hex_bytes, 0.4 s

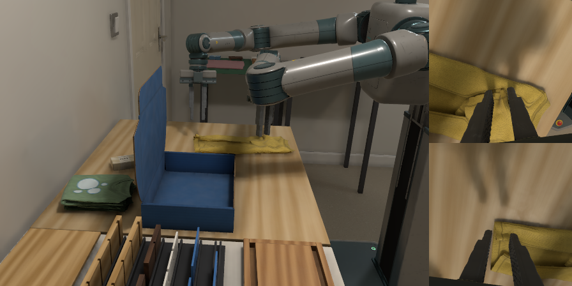R -49 473 1428, 1 97 -24, 100 0 4, 29. L 190 519 1405, 0 100 -1, 87 0 49, 24. Base. Camera 557, 1 37 93, 100 -3 0

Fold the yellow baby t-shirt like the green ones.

800800800800800800C647A677661D7EC818838CA7800800800
